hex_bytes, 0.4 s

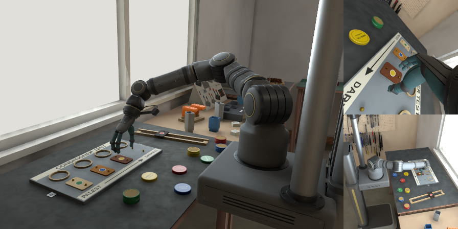R -161 397 926, 0 100 0, -59 0 -81, 56, tips 12 5 105, 18 73 105, 3 74 106. Base. Camera 453, 1 28 96, 100 -2 0

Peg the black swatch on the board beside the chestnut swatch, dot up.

7515177ED8007FAB7E4E4800800800800800800800800800800800800
